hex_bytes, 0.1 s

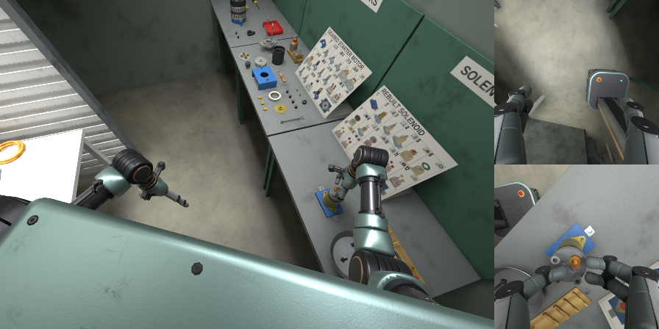R 359 740 321, 0 100 3, 38 -2 92, 21, tips 0 -20 129, 12 19 131, -12 18 130. L -288 681 254, 0 100 0, 97 0 -25, 126, tips 0 75 145, 12 -74 147, -12 -74 147. Base. Camera 1660, 0 86 50, 100 0 0

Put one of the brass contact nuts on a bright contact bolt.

7DB7E87B28058007ABD63800800800800800800800800800800800800800800800000800800800800800800800800800800800800
